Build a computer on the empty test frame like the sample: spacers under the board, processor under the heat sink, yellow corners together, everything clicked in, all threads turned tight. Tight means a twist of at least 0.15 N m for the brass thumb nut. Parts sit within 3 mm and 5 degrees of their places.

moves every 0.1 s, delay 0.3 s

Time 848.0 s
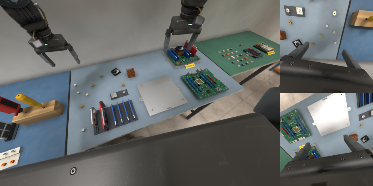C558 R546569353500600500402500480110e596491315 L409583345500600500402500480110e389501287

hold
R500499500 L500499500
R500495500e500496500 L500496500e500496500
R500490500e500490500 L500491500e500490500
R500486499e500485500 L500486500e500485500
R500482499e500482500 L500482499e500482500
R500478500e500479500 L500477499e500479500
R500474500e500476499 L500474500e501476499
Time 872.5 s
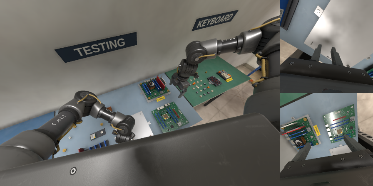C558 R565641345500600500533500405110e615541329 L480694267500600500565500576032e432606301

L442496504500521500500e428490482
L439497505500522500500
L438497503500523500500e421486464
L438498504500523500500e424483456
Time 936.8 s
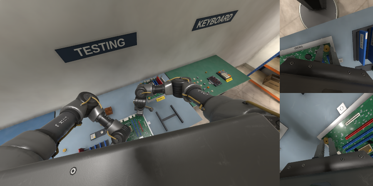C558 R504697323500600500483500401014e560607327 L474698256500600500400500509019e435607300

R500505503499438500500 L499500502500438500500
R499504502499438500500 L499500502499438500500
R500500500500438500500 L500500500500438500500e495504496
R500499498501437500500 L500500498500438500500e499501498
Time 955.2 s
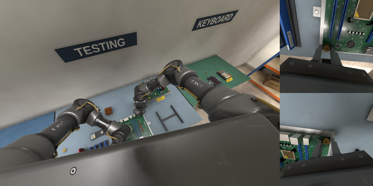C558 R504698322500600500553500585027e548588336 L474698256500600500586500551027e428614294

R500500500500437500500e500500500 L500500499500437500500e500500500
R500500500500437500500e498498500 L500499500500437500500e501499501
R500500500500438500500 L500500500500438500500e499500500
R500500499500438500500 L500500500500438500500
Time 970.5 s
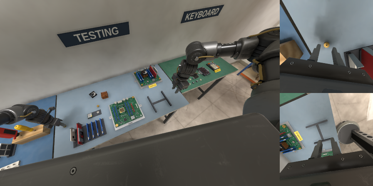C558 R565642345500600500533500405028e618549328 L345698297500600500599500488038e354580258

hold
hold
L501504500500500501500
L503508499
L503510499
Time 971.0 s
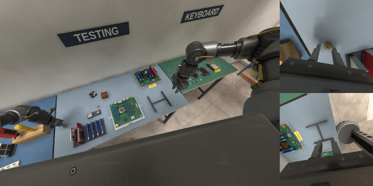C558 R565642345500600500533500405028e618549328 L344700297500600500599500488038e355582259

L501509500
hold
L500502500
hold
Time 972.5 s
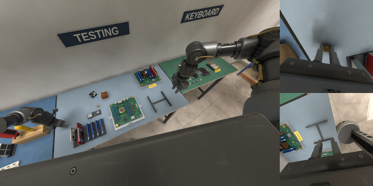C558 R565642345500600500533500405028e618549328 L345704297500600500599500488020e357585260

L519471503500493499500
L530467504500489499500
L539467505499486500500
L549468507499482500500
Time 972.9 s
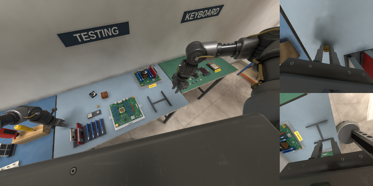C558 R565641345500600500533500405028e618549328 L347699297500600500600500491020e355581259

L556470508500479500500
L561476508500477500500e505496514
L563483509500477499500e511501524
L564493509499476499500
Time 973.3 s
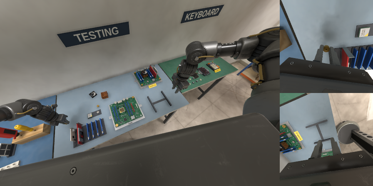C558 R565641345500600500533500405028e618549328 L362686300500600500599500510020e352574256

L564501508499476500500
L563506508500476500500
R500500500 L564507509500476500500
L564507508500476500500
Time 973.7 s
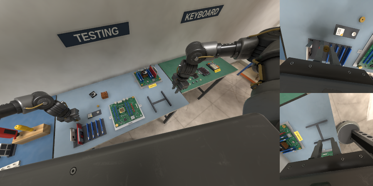C558 R565642345500600500533500405028e618549328 L391679304500600500589500546020e358576268

L564507508500476500500e540519538
L564507508500476500500
L563506509500476500500
L563506508500476500500
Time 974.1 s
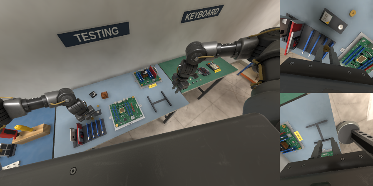C558 R565642345500600500533500405028e618549328 L414681307500600500572500570020e368583279

L564507508500476500500e554510532
L563507508500476500500e557506530
L564506509500476500500e560501528
L563507508500476500500e560505520
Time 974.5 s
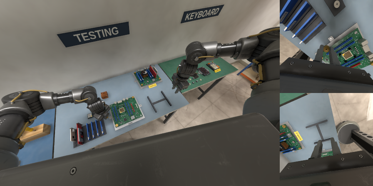C558 R565642345500600500533500405028e618549328 L440684310500600500544500590020e387591293

L564506509501476500500e561509514
L562507508500476500500e560513507
L561506508500477500500e560512502
L557506507501479499500e556510498
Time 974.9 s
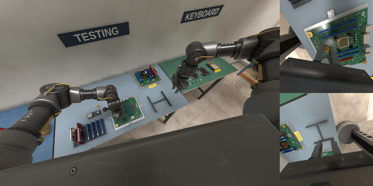C558 R565642345500600500533500405028e618549328 L467687314500600500512500599020e412593304

L550506506501482500500
L540507505501485500500
L530507504500488500500
L519508502500492499500
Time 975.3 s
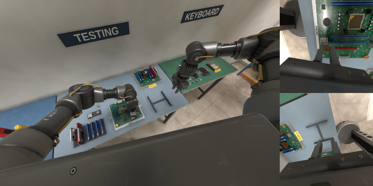C558 R565642345500600500533500405028e618549328 L494690317500600500476500597020e442599305

L511506502501496499500
L505504501
L502502500500500500500
hold
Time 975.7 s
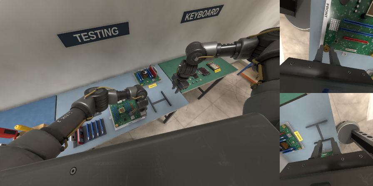C558 R565642345500600500533500405028e618549328 L505693319500600499462500592020e452600303

hold
hold
L499500500
hold
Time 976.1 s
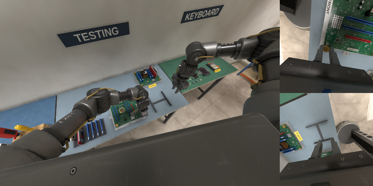C558 R565642345500600500533500405028e618549328 L507694319500600500461500592020e453601303

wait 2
L498501499
L495502499
L494503499
L496503500
L498504500
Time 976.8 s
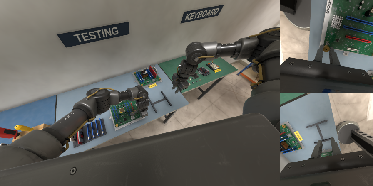C558 R565642345500600500533500405028e618549328 L506694319500600500461500592020e453601303

L499505500
L500506500
L500506500
L500504500
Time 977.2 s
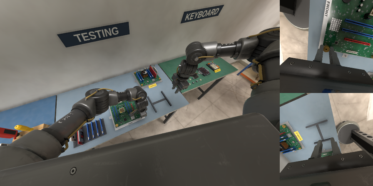C558 R565642345500600500533500405028e618549328 L505696319500600500461500592020e452602302

L499502500
hold
hold
L499501500500523501500
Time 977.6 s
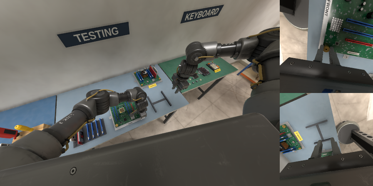C558 R565642345500600500533500405028e618549328 L505698319500600500461500592019e452603302

L500500500501546501500
L500500500501558500500e507483510
L500500500500559500500
L500500500500559500500
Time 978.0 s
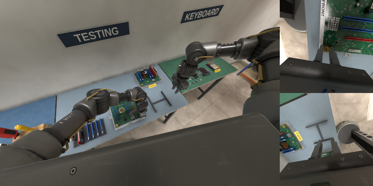C558 R565642345500600500533500405028e618549328 L505698319500600500481500598019e453602302

L500500500500554500510e502495502
L500500500500535500509
hold
hold
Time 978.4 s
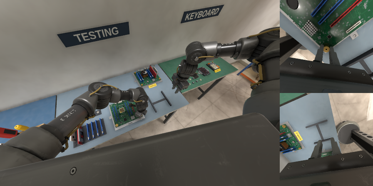C558 R565642345500600500533500405028e618549328 L505697319500600500560500580019e455595306

L500500500500500500500
hold
hold
hold
L498494500500499500500
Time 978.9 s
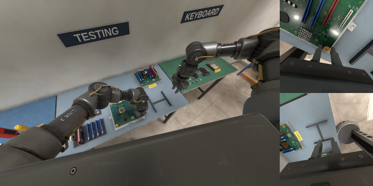C558 R565642345500600500533500405028e618549328 L505698319500600500575500566028e456595306

L496489501500498500500
L490486503500495500500
L483487504500490500500
L473490507500484500500
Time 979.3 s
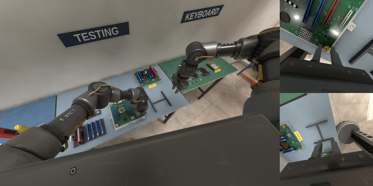C558 R565642345500600500533500405028e618549328 L504695319500600500575500567028e454594307

L464493508500479500500
L454494511500474500500
L445494513500469500510
L441494514500466500500
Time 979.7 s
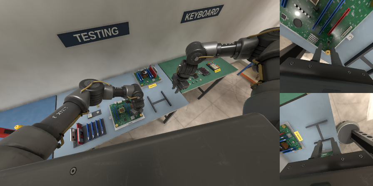C558 R565642345500600500533500405028e618549328 L496691321500600500562500578028e446592308

L438494514500465500500
L438494514500465500500
L437495515500464500500
L438497515500464500500e455495487
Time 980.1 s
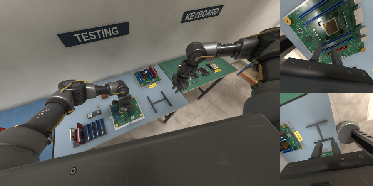C558 R565642345500600500533500405028e618549328 L474689327500600500522500597038e426592308

L438499514500464500500e460495486
L438503515500464500500
L438508515500464500500
L440511514500466500500
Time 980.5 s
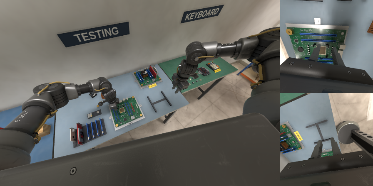C558 R565642345500600500533500405028e618549328 L448687333500600500471500596038e405591303

L442511513500467500500
L449511512500471500500
L457512510500475501500
L467513508500480501500
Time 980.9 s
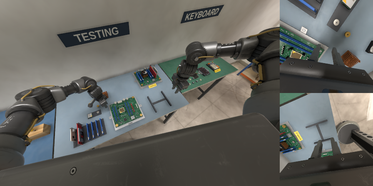C558 R565642345500600500533500405028e618549328 L423690339500600500428500570038e393592296

L475513506501486500500
L486513504501492500500
L493512502
L499508501500499500500
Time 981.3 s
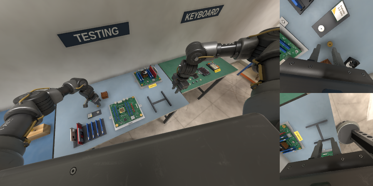C558 R565642345500600500533500405028e618549328 L405696343500600500408500540038e391595293

L500504500
L500501500
hold
hold
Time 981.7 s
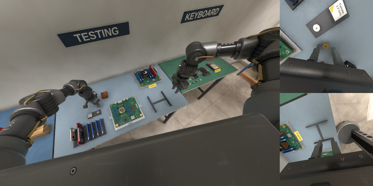C558 R565642345500600500533500405028e618549328 L403700344500600500407500537038e393596294

L501504499
L502508498
L502510498
L501508499500500501500
L500505500
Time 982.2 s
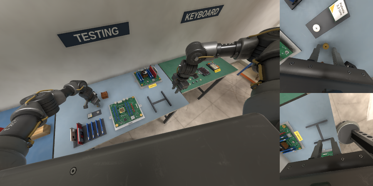C558 R565642345500600500533500405028e618549328 L403701343500600500407500537038e394597294

hold
hold
L500500500500500500462
hold
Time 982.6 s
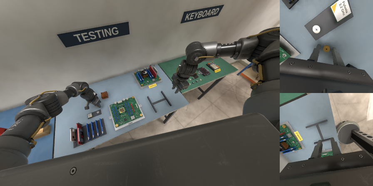C558 R565642345500600500533500405028e618549328 L404704343499600500407499537038e396599294

hold
hold
hold
hold
hold
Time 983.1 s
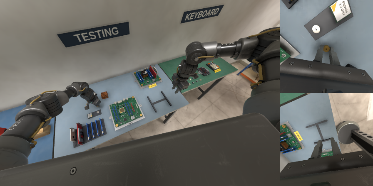C558 R565642345500600500533500405028e618549328 L404704343499600500407499537019e396599294

hold
R499502499500497499503 L502495500500499499500
R497505498500493499500 L505489500500498499500
R493509497500488500500 L511484500500495499500
R490511496500483500500 L520483499500491500500
R487514494500476500500 L531482499500486500500e499495503
R485515493500471500500 L539482499500482500500
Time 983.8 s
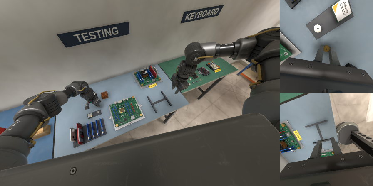C558 R565643344501600500537500407031e617549329 L404702343500600500406500535019e394598294

R482515492500466500500 L545484500500479500500
R480515491500463500500 L546486500500479500500
R479514491500461500500e477507511 L540491499500482500500
R478515491500461500500e476506511 L532495499500485499500
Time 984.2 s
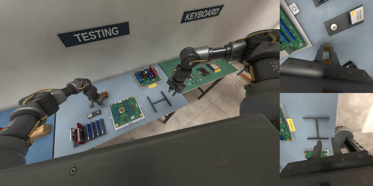C558 R560648342501600500564500423031e613553332 L416695343500600501402500518019e394596294

R478514491500461500500 L521499499499489499500
R478515490500461500500 L513501500500494500500
R478515491500461501500 L506502500500497500500
R479515491500461501500
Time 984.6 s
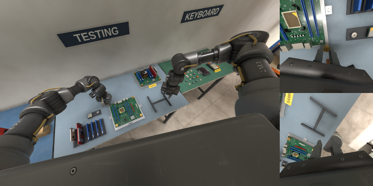C558 R551654339501600500595499468031e603556336 L432690343500600501400500491019e400599296

R479514491500461500500 L500501500
R478515490500461500500e473508507
R478514491500461500500e473507506
R479514491500461500500e474507505
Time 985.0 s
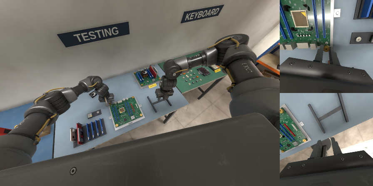C558 R542661335500600500597500523031e594561339 L436691343500600500401500485019e403599297

R479515490500461500500
R479515490500461501500
R479514491500461501500
R479515491500461500500
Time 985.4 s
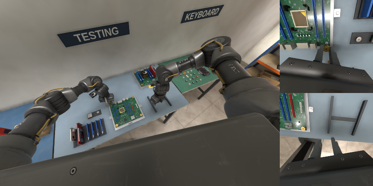C558 R533667331500600500570500571031e583564342 L436691343500600500401500485019e403600297

R478515491500461500500
R479514491500461500500e470505500
R479515490500461500500
R479515490500461500500
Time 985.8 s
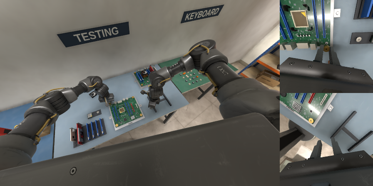C558 R523674327500600500514500599031e569569343 L436691343500600500401500485019e403600297

R479515491500461500500e478517495
R480514492500463500500e482516495
R482514492500467501500
R484514493500471501500
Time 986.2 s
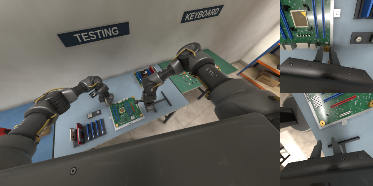C558 R516680323500600500466500594031e560572342 L436691343500600500401500485019e403600297

R487516494500477500500e486513494
R490516496500483500500e493519493
R495515498500489500500e498517494
R498514498500494500500
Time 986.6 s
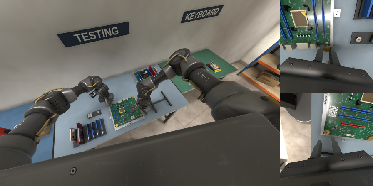C558 R508686320499600500426500567031e552577340 L436691343500600500401500485019e403600297

R499509499
R500504500
R500501500
hold
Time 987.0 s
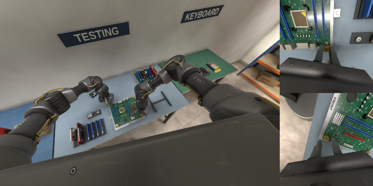C558 R505692319500600499415500552031e549584338 L436691343500600500401500485019e403600297

hold
hold
L500500498
L501502496
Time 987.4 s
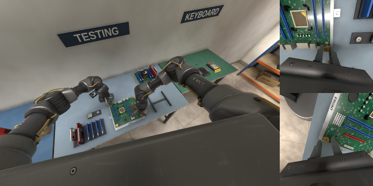C558 R505693319500600499415500552031e549584337 L436691343500600500401500485019e403600297

L501503495499500501500
L501504497
L501505499
L500506500
L500506500
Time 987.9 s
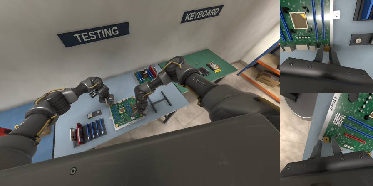C558 R505693319500600500415500552031e549584337 L436692342500600500401500485019e403600297

L500506500
L500506500
L499505500
L500505500
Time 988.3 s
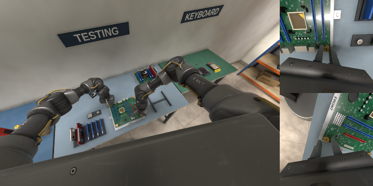C558 R505693319500600499415500552031e549584337 L436695341500600499401499485019e404601297

L500505500
hold
hold
R500504500 L500501499501524499500
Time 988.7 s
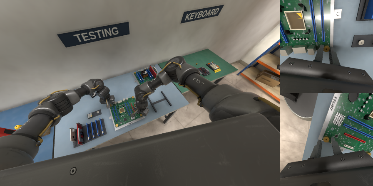C558 R505693319500600499415500552031e549584337 L436697342500600499401499485019e406602296

R500508500501500500483 L500501499501547499500
R500511500 L500501499500559499500e497486508
R500510500 L500501500500559500500
R500506500 L500501500500559500500
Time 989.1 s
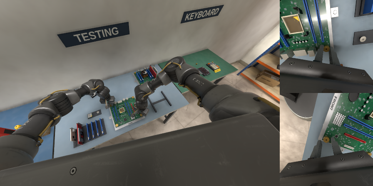C558 R505695319500600500415500552031e549586337 L436697342500600500401500516019e404601297

R500505500500504500500 L500501500500558500500
R500505500499525500500 L500501500499559500500e503484509
R500505500499547500500 L500501500499560500500
R500505500500559500500 L500501500500559500500
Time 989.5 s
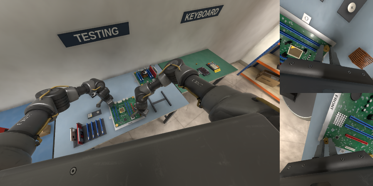C558 R505696319500600501416500554015e548587337 L436697342500600501446500584019e405595301

R500505500500563500500 L500501500500559500500
R500505500500564501500 L500501500500559500500
R500505500500563501500 L500501501500559500500
R500505500500563500500 L500501501500559501500
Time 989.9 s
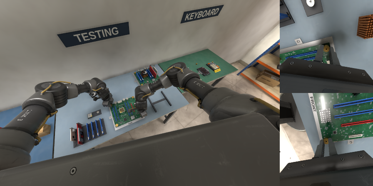C558 R505696319500600500464500593014e552591335 L436697342501600500518500598019e406591304

R500505500500563500500 L500501501500559500500e504494504
R500505500500563500500 L500501501500559500500e501500501
R499505500500563501500 L500501501500558500500e500502499
R499505499500564501500 L500501501500559500500e501501500
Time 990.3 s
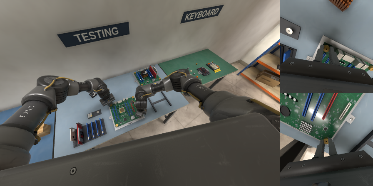C558 R505696319500600500550499586014e557599332 L436697342500600500585500552019e408585307

R499505499500564501500e504511492 L501501501500559500500e501500500
R499505499499564500500e502507495 L501501501500559500500e501499500
R499505499499563500500e500503498 L501501500500558500500e501500500
R499505499500563500500e500502499 L501501500500559500500e500500500
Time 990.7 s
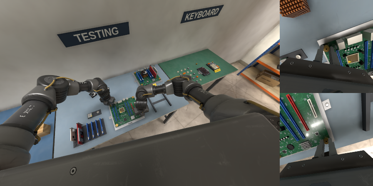C558 R505696319500600501599500515014e561605328 L436697342500600500596500471019e409585307

R499505500500562501500e501502498 L501501500500559500500e500501500
R499505500500563501500e501502499 L501501500500559500500e500501499
R499505500500564501500e501504497 L501501500500555500500
R499505500500563500500e500503498 L501501500500536500500
